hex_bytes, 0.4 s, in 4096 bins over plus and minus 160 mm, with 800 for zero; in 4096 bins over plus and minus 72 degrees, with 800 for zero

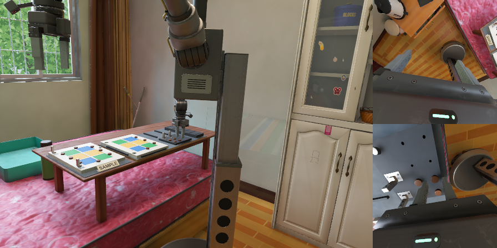R -20 494 1681, 0 100 0, 78 0 -62, 36. L -346 25 688, 0 100 0, 4 0 100, 110. Base. Camera 1337, 1 24 97, 100 -5 0

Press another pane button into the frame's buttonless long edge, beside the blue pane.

80480581F800800800AD2800800800800800800000800800800
